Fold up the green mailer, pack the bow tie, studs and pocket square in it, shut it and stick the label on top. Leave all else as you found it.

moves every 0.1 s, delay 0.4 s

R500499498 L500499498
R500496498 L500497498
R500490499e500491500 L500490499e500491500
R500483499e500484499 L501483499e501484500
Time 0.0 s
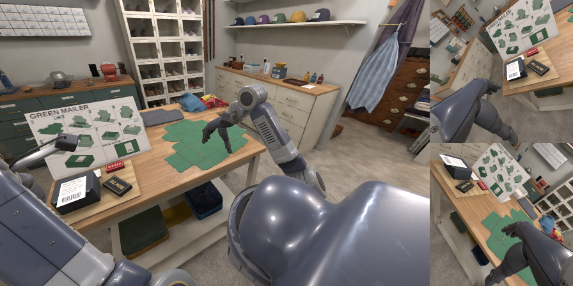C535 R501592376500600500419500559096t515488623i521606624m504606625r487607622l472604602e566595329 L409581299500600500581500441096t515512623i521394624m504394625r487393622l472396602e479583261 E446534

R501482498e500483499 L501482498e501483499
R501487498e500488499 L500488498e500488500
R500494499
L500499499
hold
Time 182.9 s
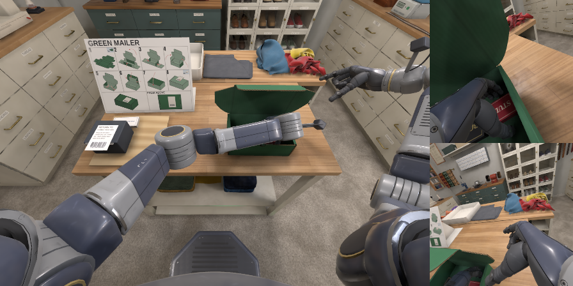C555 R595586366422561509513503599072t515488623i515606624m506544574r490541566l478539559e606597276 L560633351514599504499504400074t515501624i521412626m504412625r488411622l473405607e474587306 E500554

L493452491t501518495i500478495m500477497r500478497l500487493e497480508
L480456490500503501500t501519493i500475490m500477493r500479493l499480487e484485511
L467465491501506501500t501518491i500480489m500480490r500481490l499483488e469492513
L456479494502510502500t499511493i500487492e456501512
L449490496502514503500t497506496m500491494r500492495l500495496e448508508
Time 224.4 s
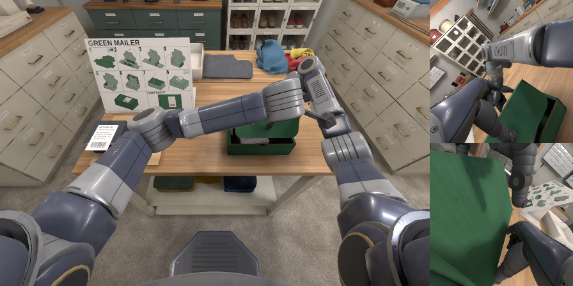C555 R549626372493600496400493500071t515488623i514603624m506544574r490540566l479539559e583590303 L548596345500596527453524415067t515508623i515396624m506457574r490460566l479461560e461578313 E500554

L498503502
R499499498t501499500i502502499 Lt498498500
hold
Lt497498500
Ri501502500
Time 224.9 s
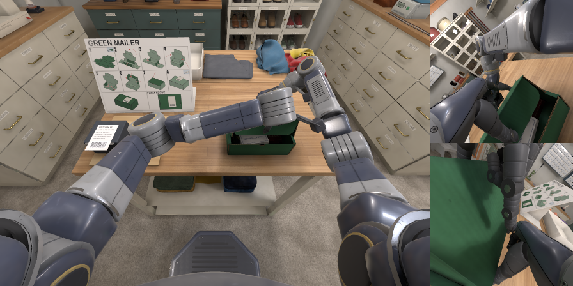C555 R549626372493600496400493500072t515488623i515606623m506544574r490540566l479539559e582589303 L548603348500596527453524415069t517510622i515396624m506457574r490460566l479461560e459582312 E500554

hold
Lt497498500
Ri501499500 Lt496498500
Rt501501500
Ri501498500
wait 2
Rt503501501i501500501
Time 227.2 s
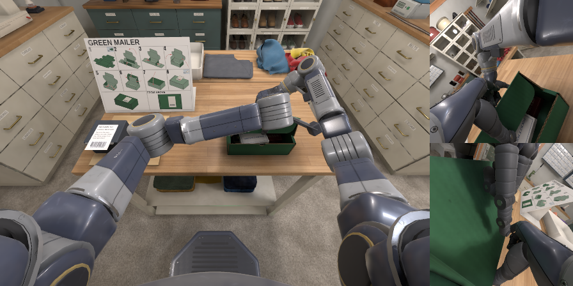C555 R549626372493600496400493500066t516488623i516595626m506544574r490540566l479539559e583589303 L548607348500596527453524415068t514509622i515396624m506457574r490460566l479461560e459583312 E500554

Ri500502500 L499499480
Ri499508498 L499501480
Ri499510498 L499507485e500502499
L499513492
L499515496t500499500
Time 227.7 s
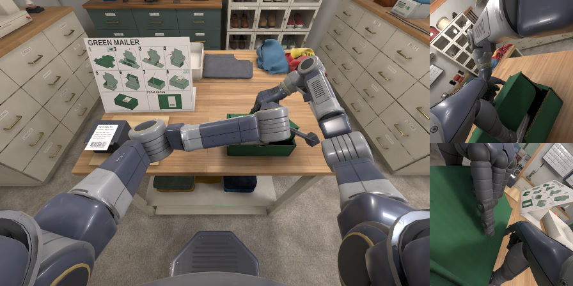C555 R549626371493600496400493500066t515488623i516595626m506544574r490540566l479539559e583589302 L548611344500596527453524415070t515510622i515396624m506456575r490460566l479461560e458587310 E500554

L499516498
L499516499t501503500m499501500
L499517501m499500500
L499511502m500499500
Lt500501500m501499500
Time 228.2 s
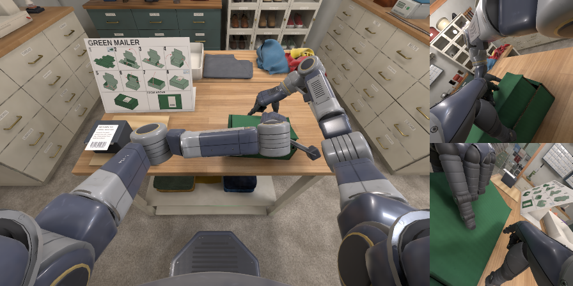C555 R549626371493600496400493500072t515488623i516605624m506544574r490540566l479539559e583590303 L548615337501596528453525415068t514508623i515394624m506456574r490460566l479461560e458589310 E500554

Lt500501500i501500500
hold
hold
Li502500500
hold
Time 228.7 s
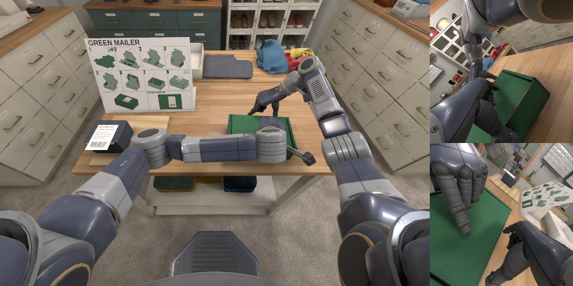C555 R549626372493600496400493500072t515488623i516605624m506544574r490540566l479539559e583589303 L548620337501596528453526415071t515511623i515394624m506456574r490460566l479461560e457592309 E500554

hold
hold
hold
hold
hold
Li501498499
hold
hold
hold
Li502498499
hold
hold
hold
L499503500
Li501497499
hold
Li501497498
hold
hold
Li501497498
hold
hold
Li502496498
Li502495498
hold
hold
Li501496498
hold
hold
hold
hold
hold
Li501496498
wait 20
L499481509t500486502i500507502
R500496500t500510502i499496501 L496462517t501483500i500513502e501479509
R503481505499501499500t500516501i499489502 L479464518499498500500t500488500i499512502e486482509
R505465508497502498500t500518496i500489501 L460478516499497499500t500503500i500510500e468495505
R506456504496503498500t500513491i500487496 L450487513500496499500i500510491e460503501
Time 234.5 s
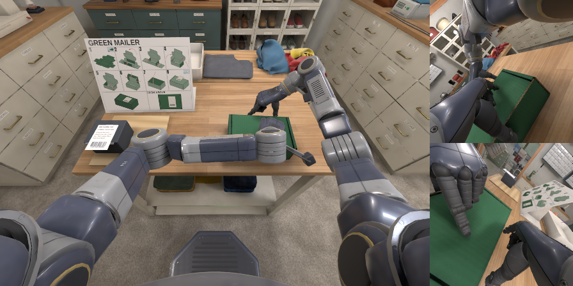C555 R549626372493600496400493500072t515488623i516605624m506544574r490540566l479539559e583589303 L548620337501596528453525415073t515512623i515392623m507456574r490460566l479461560e457592309 E500554

R510457498496503498500t501513484i500489492 L447492511500495499500i500511488e460507497
R522467491497503498500t501510486i501487483 L448494509499494499500i501512483e458508494
R532479485497503498500t501512491i501489486 L448495507499494499500i501510489e458507491
R537494480496502499500t500505496i501490490 L448495501500494499500t500494501i500500502e458509487
R538506478496502499500t501505499i501492497 L447496495500495499500t500490501i499499504m500500497r500500497l501499498e459510483
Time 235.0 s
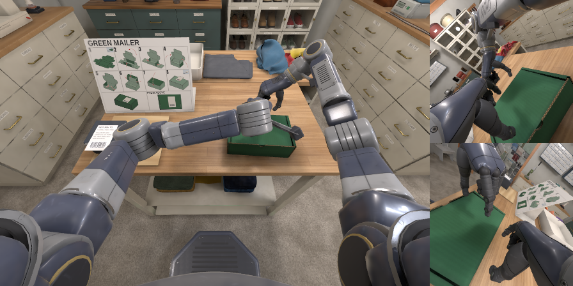C555 R550616374494600493400494502049t515505622i515594626m506544574r490540566l479539559e582580307 L536607345500596527456524414055t515502624i515408626m507456574r490460566l479461560e446587311 E500554

R538511478496503498500t501503500i501496500 L447497491499495499500t500492500i500501498m499500500r499500500l500499500e460510480
R534510480496503498500i500497500 L447498489499494499500t500492496i500502494r500500501e462510477
R521506487 L447498488499494499500t500492489i501501495r500500501l500500501e463511473
R506501495t499497500 L448497488499494499500t501487482i501502498m500500501e465510470
R499499498t500500499i501496499m500500498r500500498l500500499 L448497489499494499500t501489485e467510466
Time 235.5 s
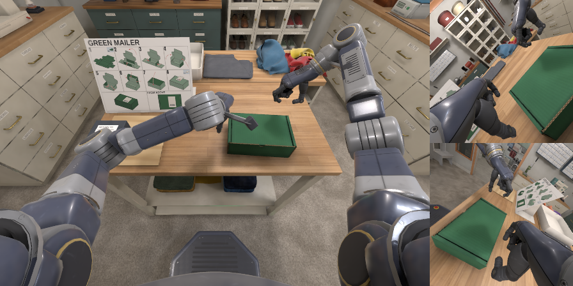C555 R569605366496599486400498508024t516520606i516574608m506544574r490540566l479539559e591577302 L504604348500596526467525409048t515501625i515421614m507456574r490460566l479461559e423592305 E500554

Rt499499500i500499500m500499500r499500500l500500501 L447498489499495499500t500492493i500501500e468510461
Rt500503499i500497499m500500498r500500498l500500499 L447498488499495499500t499501503i500504500m500500499r500500499l500500499e471510458
Rt500501500i500502500m500500501r500500501l500500501 L448497488499494499500t500497499i500501500m500501500r500500501l500501500e475509457
L448497488499494499500t500498498i500502500m500500499r500500499e480509455
L448498488500494499500t500496496i500501500m500500497r500500497l501500498e485509453
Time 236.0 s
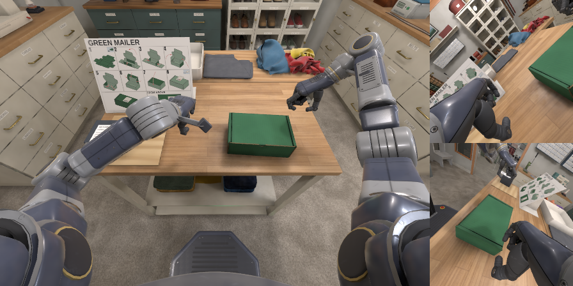C555 R579608361498598483401499511021t517521607i517570608m506544574r490540566l479539559e596579299 L475602342500597525478524405029t516484609i517425607m506456574r490460566l479461559e402598289 E500554

L448498489500494499500t500497498i500503499m500500497r500500497e489508454
L447497489499495499500t501500499i500499500m500500501r500500501l500500501e493506457
L447497488499495499500r500500502l500500502e496505460
L448498488499494499500e499505463
L449498488499495499500r500500501e501503467
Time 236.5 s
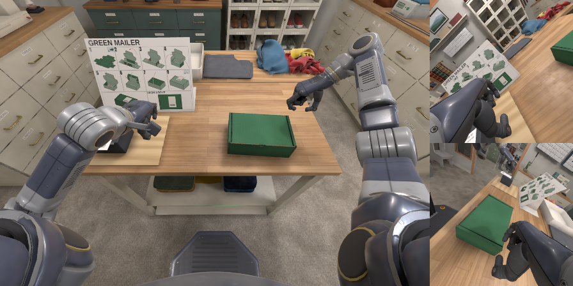C555 R579608361498598483401500511019t517523606i517570607m506544574r490540566l479539560e596579299 L449601337500597524488524404024t516480607i517427607m506456574r490460566l478461559e389604263 E500554

L448498488499496499500e502501471
L448497488e501500475
L452498489501500500500e506506483
L471503492507500501500e523525491
L492509496512500501500e542540495
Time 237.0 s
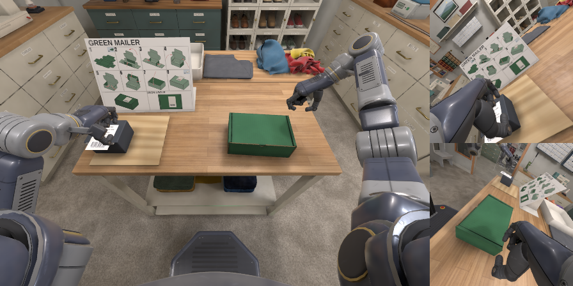C555 R579608361498598483401500511019t517523606i517571607m506544574r490540566l479539560e596579299 L420600331500597523499523403023t517480606i517427607m506456574r490460565l479461559e388607240 E500554

L501511497514500501500e553542498
L502512497515500500500e559539501
L500512497515500500500e562533505
L500511497513500501500e559524508
L500507498508499501500e537512506
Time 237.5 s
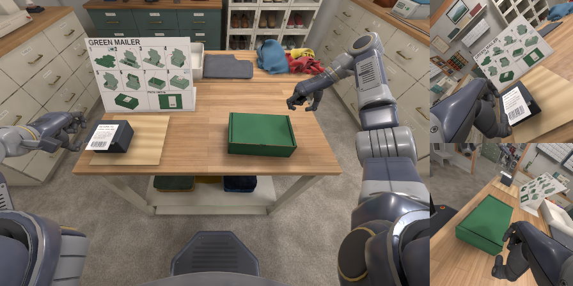C555 R579608361498598483401500511019t517523606i517571607m506544574r490540566l479539560e596579299 L397601326500595532501532405024t517480606i517427607m506456574r490460566l479461559e399617232 E500554

Le512504502
hold
hold
L500506499
L501513499e519505508
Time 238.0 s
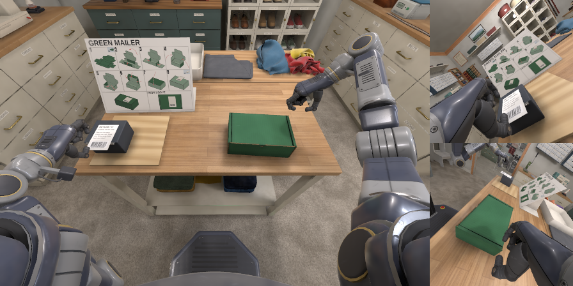C555 R579608361498598483401500511019t517523606i517571607m506544574r490540566l479539560e596579299 L397607326499584554501554416024t517480606i517427607m506456574r490460566l479461559e428632234 E500554

L502515500e524506510
L502515500e521504508
L501515499e519503506
L501515499e517502504
L500513502e512500503
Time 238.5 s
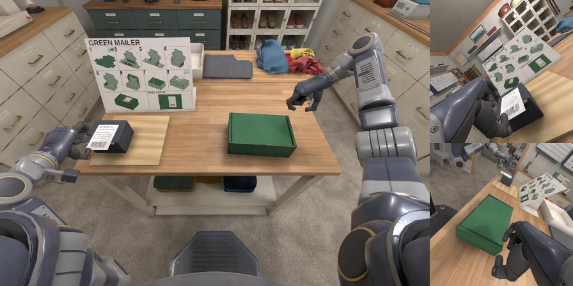C555 R579608361498598483401500511019t517523606i517571607m506544574r490540566l479539560e596579299 L397609326499584554501554416024t517480606i517427607m506456574r490460566l479461559e433633235 E500554

L500510506e506500502
L501505510e498500502
L500499511
L499492508
L499488503
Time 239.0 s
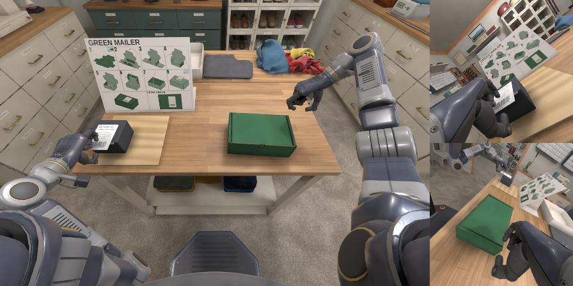C555 R579608361498598483401500511019t517523606i517571607m506544574r490540566l479539560e596579299 L398618327499584554501554416024t517480606i517427607m506456574r490460566l479461559e443635238 E500554

L500491500
hold
L500499499
Lt500497500i501504500
hold
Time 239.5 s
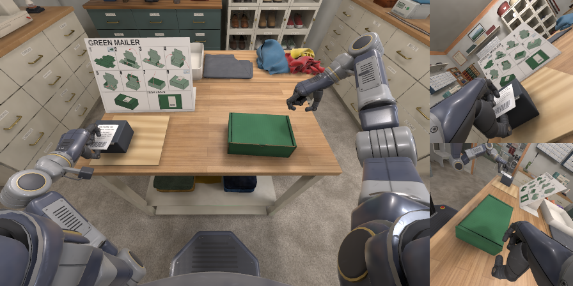C555 R579608361498598483401500511019t517523606i517571607m506544574r490540566l479539560e596579299 L398616332499584554501554416024t517480606i517427607m506456574r490460566l479461559e439634239 E500554

Lt500495500i500505500
Li500505500
hold
Lt500498500i500505500
Lt500498500i500505500
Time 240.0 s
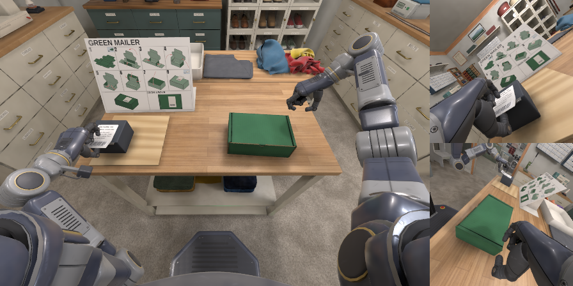C555 R579608361498598483401500511019t517523606i517571607m506544574r490540566l479539560e596579299 L398616332499584554501554416020t517478606i517429607m506456574r490460566l479461559e438634239 E500554

Lt500498500
Lt501497500i501505500
Lt501496500i501505500
Lt500496500
Lt500496500i500505500
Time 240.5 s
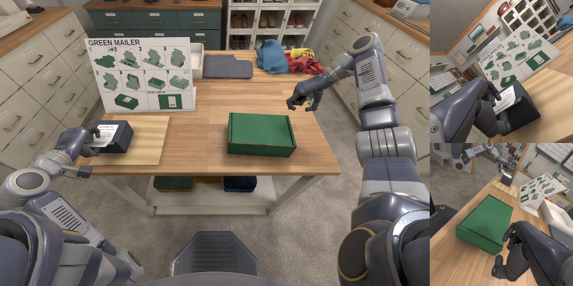C555 R579608361498598483401500511019t517523606i517571607m506544574r490540566l479539560e596579299 L398616332499584554501554416013t517474606i518436608m506456574r490460566l479461559e438634239 E500554

Lt500497500i500505500
Lt500497500i500505500
Lt500497500i501505500
Lt500496500
Lt500496500
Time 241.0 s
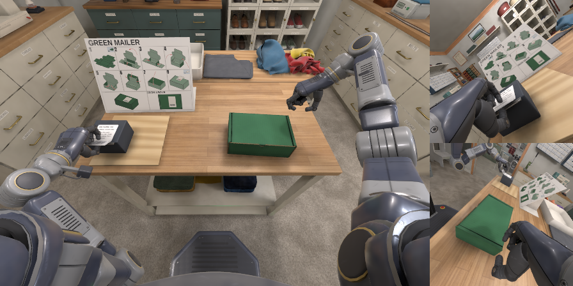C555 R579608361498598483401500511019t517523606i517571607m506544574r490540566l479539560e596579299 L398616332499584554501554416006t518469606i519441608m506456574r490460566l479461559e438634239 E500554

Lt500496500i500502499
L500498500t500497500i500501500
L500492504t500496500
L500486508t501496497i501504497
L499484511t502487492i503512492m500500497r500500497l500500498
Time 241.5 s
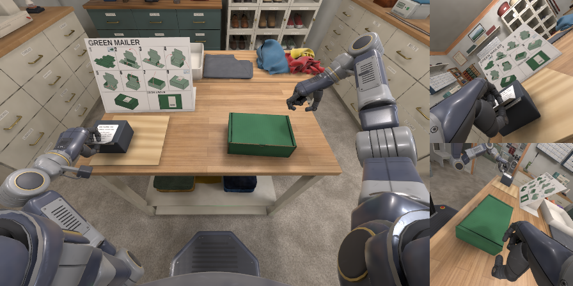C555 R579608361498598483401500511019t517523606i517571607m506544574r490540566l479539560e596579299 L398616332499584554501554416000t518464606i519448608m506456574r490460566l479461559e438634239 E500554

L499485514t503479485i504517486l501500497
L500487515t503479485i504518486m500500497r500500497
L500487515t503478484i504519485m500500497r500500497l501499497
L500487515498500500500m500500497r500500497
L500487515495500500500m500500497l500500498
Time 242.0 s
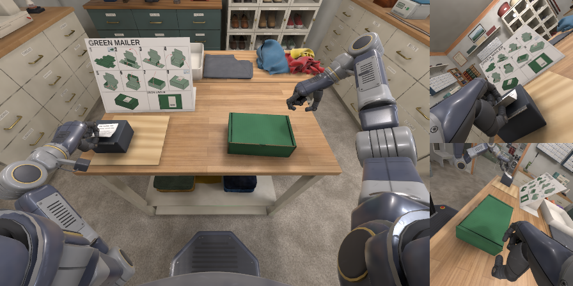C555 R579608361498598483401500511019t517523606i517571607m506544574r490540566l479539560e596579299 L398611334499584554501554416000t518463607i520450607m506456574r490460566l479461559e431633241 E500554

L500487515493500499500t503477484m500500497r500500497l500500498
L499486515492500500500
L499485514492500500500i504518484m500500497r500499497l500499498
L500484512492500500500
L500482511492500500500e472473521
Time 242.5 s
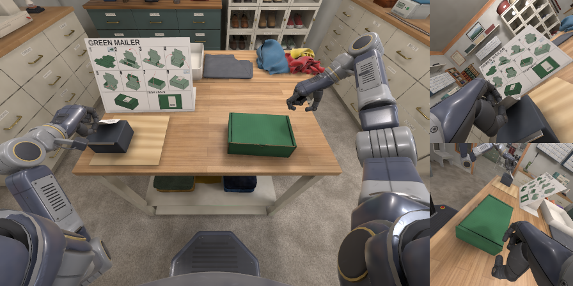C555 R579608361498598483401500511019t517523606i517571607m506544574r490540566l479539560e596579299 L398604344499586550501550414000t518462607i520451607m506455570r490460561l479460555e416628246 E500554

L500481510492500500500m500500497r499499499l500499498
L500481507492500500500
L504482506492500500500
L524488503m500501498r500499499
L544495501
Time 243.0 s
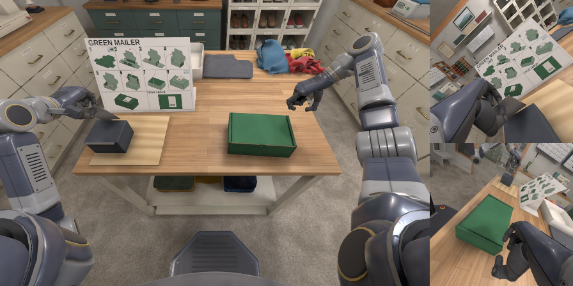C555 R579608361498598483401500511019t517523606i517571607m506544574r490540566l479539560e596579299 L398597351500593537501537407000t518462607i520451607m506454567r490459558l479460553e399615258 E500554

L553499500500500500500e508501515
L553500499e508499517
L552499500e511498521
L552499500e513496523
L553500500e514495524
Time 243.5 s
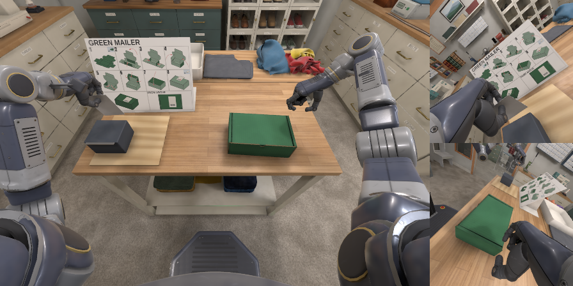C555 R579608361498598483401500511019t517523606i517571607m506544574r490540566l479539560e596579299 L408589354500597526501526403000t518462607i520451607m506455563r490458556l478459551e394606269 E500554

L553500500501501499500e516495525
L553499499503501500500e518496524
L552499499505501500500e521497523
L552499500505501499500e523497523
L552499500505502499500e525495523
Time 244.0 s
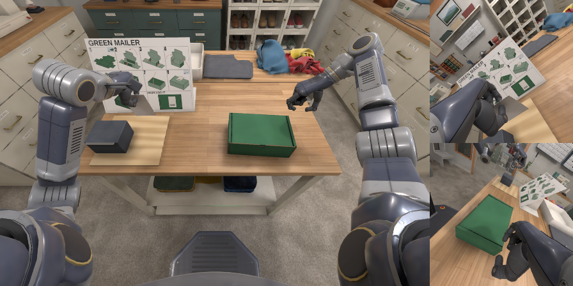C555 R579608361498598483401500511019t517523606i517571607m506544574r490540566l479539560e596579299 L438589354500597526501526403000t518462607i520451607m506455563r490458556l478459551e400604280 E500554

L552500500505502500500e527494522
L552500499505501500500e530494521
L552499499506501499500e532493520
L552500499506502499500e533492518
L551500500505502500500e535492516
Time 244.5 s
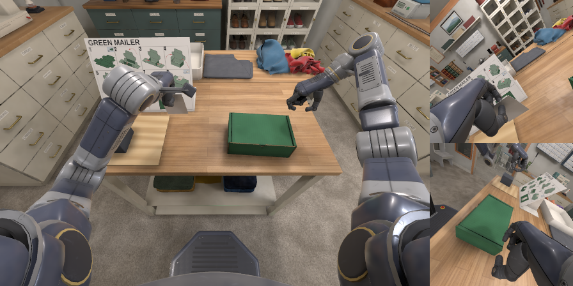C555 R579608361498598483401500511019t517523606i517571607m506544574r490540566l479539560e596579299 L467588355501594533499533406000t518462607i520451607m506455563r490458556l478459551e412602293 E500554

L551499500505501500500e537491514
L552500499505501499500e537490512
L552500499505502499500
L551501499506502500500
L551501499506501500500
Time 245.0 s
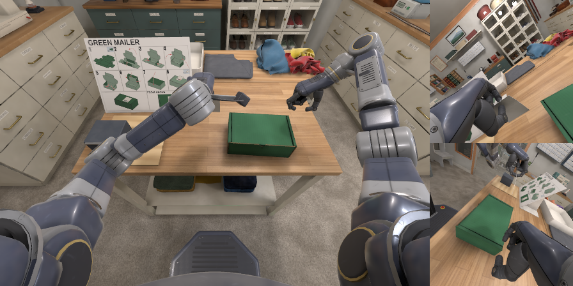C555 R579608361498598483401500511019t517523606i517571607m506544574r490540566l479539560e596579299 L494588356502591541497542409000t518462607i520451607m506455563r490458556l478459551e430597304 E500554

L550504497505501499500e538491501
L549506496505502499500e536490499
L544506496505502499500
L535505496504501500500
L519503497
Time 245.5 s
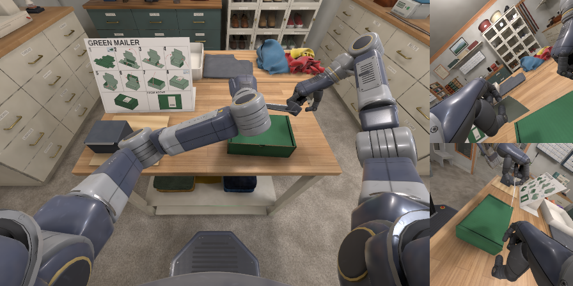C555 R579608361498598483401500511019t517523606i517571607m506544574r490540566l479539560e596579298 L526589356503586551495551414000t518462607i520451607m506455563r490458556l478459551e452592309 E500554

hold
hold
hold
hold
hold
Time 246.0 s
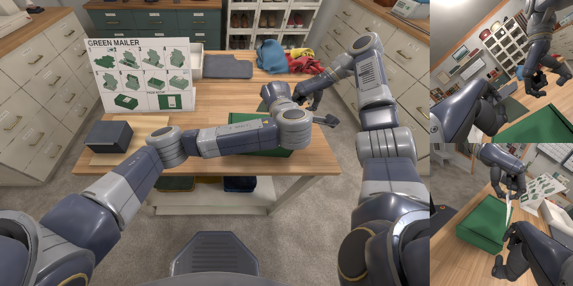C555 R578608361498598483401500511019t517523606i517571607m506544574r490540566l479539560e596579298 L547592355504582557494557418000t518462607i520451607m506455563r490458556l478459551e468589307 E500554

R499499504 L499505501
R498499508 L499509502501500501500
R497499506 L498510502
L498509500
L499508499
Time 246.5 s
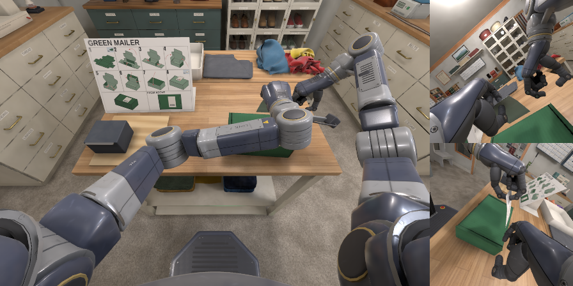C555 R578608361498598483401500511019t517523606i517571607m506544574r490540566l479539560e596579298 L548592355504582557494557418000t518462607i520451607m506455563r490458556l478459551e468589307 E500554

L499507497
R499499498500501500500 L498509490
R496500499 L497512482e499506497
R486502497 L498517478
R474503495 L497522479
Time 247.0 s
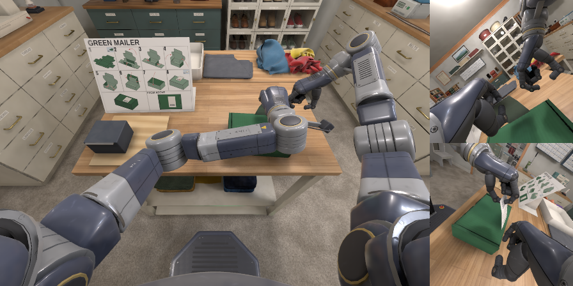C555 R578608363498598483401500511019t517523606i517571607m506544574r490540566l479539560e594576301 L548597356503582557493558418000t518462607i520451607m506455563r490458556l478459551e467591306 E500554

R469505495 L498522483
R469505495 L498519488
R469505495e495512499 L499515493
R470505495 L499510496
R470505495 L499504498
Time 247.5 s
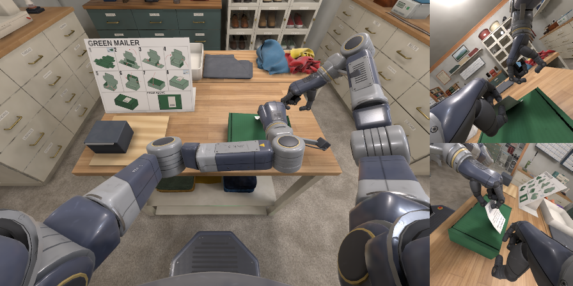C555 R572609363498598483401500512019t517523606i517571607m506544574r490540566l479539560e593580300 L547606348503582558493558419000t518462607i520451607m506455563r490458556l478459551e466597304 E500554

R471506494
R475512492 Lt503478484i505519483r500499500
R481517491
R490517492
R496515493
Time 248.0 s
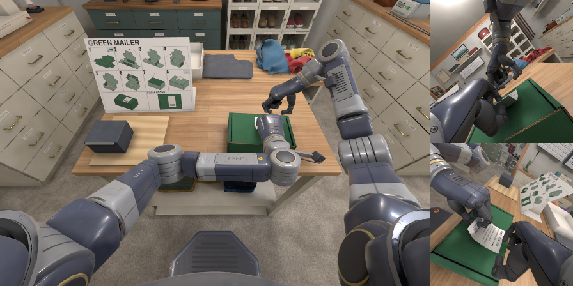C555 R556612361498598483401500512019t517523606i517571607m506544574r490540566l479539560e590588299 L547613344503582557493558419000t518462607i520451607m506455563r490458556l478459551e466601301 E500554

R499509495
hold
Rt501500501i500499500
Rt501502501i500497500m500500498r500500498l500500498
Rm500500497r500500497 Lt502483489i504515488
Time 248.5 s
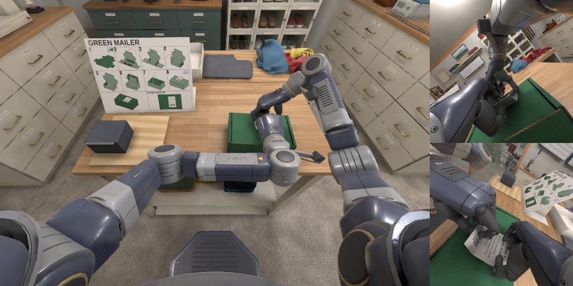C555 R548620357498598483401500512019t517523606i517571607m506544574r490540566l479539560e588596296 L547614344503582557493557418000t518462607i519451607m506455563r490457556l478459551e466601301 E500554

Rm500500497l501500497 Lt500494497i501506497
Rt501502501m500500497r500500497 Lt500501500i500499500
Rt501501501m500500497r500500497l501501498 Lt500502500i500498501
Ri500501501r500501498l500501498 Lt500504500i499496501
Rt500499502m500500499 Lt500505500i499495501
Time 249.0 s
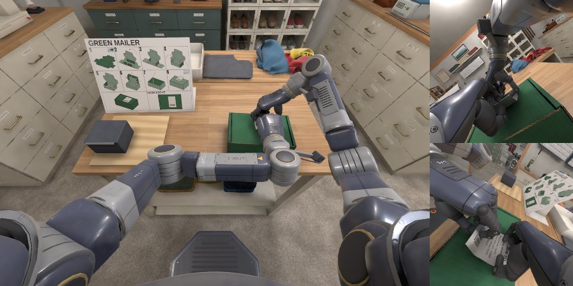C555 R548620357498599483401500512017t516524605i517569607m506544573r490540565l479539559e588596296 L547614345503582557493557418000t518462607i519451607m506455563r490457556l478459551e466601302 E500554

Rm500500501r500501501l500500501 Lt500512500i498486500m500501505r500502503l500500503
Rm500500502 Lt500512500m500501504r500503504l500501503
Rr500500502 Lt500511500i499491499m500501508r500502507l501502506
Rt500498502m500500502l500499501 Lt499506499m500501507l500501504
L499499497m500500506r500500504l500500503
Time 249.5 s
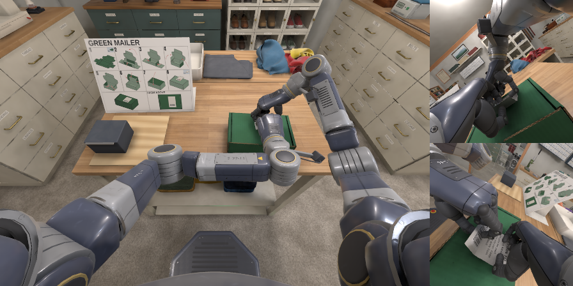C555 R548620357498599483401500512015t517526604i517568606m506544569r490541561l479540555e588596296 L547614345503582557493557418000t518465607i519447608m506455563r490457556l478459551e466601302 E500554

Ri500502501m500500502r500500501l500500501 L499499494t499497499m500500504r500500502l500500502
Ri499502501 L499499491t500493498r500500502
Rr500500501 L499500488t501492499r500500502
L498500485t501495500l500500501e502500500
L497497481
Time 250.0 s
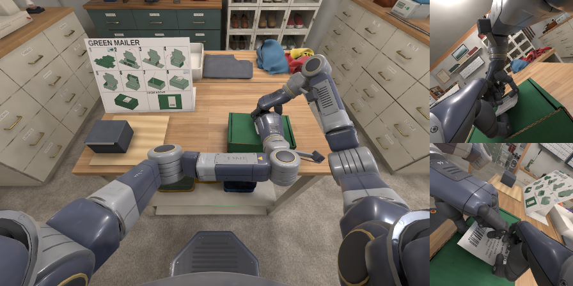C555 R548620357498599483401500512015t517525605i518568607m506544571r490541563l479539557e588596296 L547613344503582557493558418018t517479607i517435608m506457572r490460563l478460557e466601302 E500554

L495493480
L481489488499500500500l501500501
L466487499
Rl500500501 L461490512498500500500e464503506
Rr500500501 L463496521l500501500e463501504
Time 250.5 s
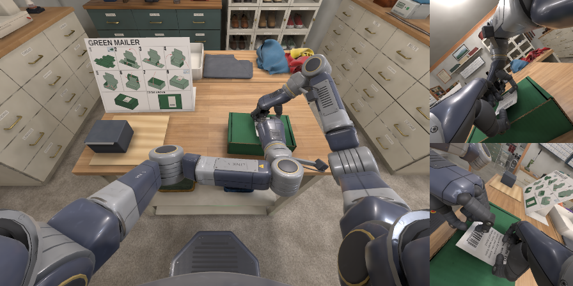C555 R548620357498599483401500512016t517525605i517568607m506544572r490541564l479540558e588596296 L546613338503582558493558419010t518471606i517435608m506457574r490460566l478460558e467601301 E500554

L469503528499500500500e464503501
R499505500 L476510529499500499500e469505498
R500504507 L485518523499500499500
R500504512 L493522514
R500504501500500500500 L498515507
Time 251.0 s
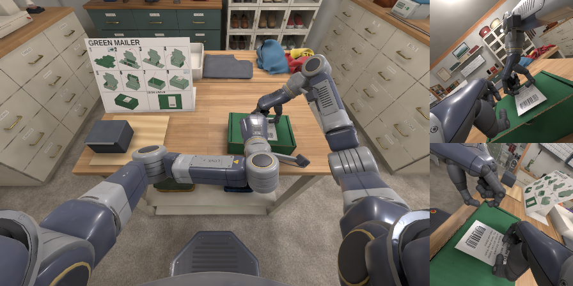C555 R548620357498599483401500512016t517525605i517568607m506544572r490541564l478540558e588596296 L532608338504583556493556417010t518470606i517435608m506457574r490460566l479460559e453603303 E500554

R499504485e507509489
R499504477 Lt500501501
R499505476
R499504476
R499505475e509512483
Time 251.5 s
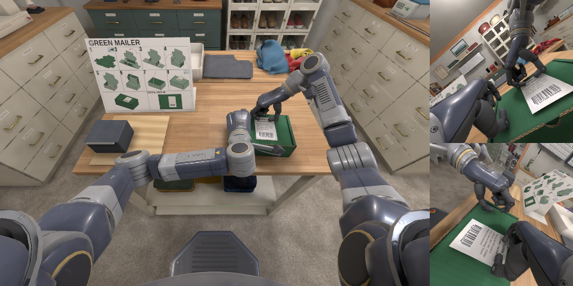C555 R548620359498599483401500512017t517525605i517569607m506544573r490541565l478540559e587595298 L524615350505584555493555417009t518470606i517435608m506457574r490460566l479461559e443606301 E500554

R498504475e513508483 Lt500502501
R498504475e514505483
R499504476e513504483
R499504477e509506484
R499504485
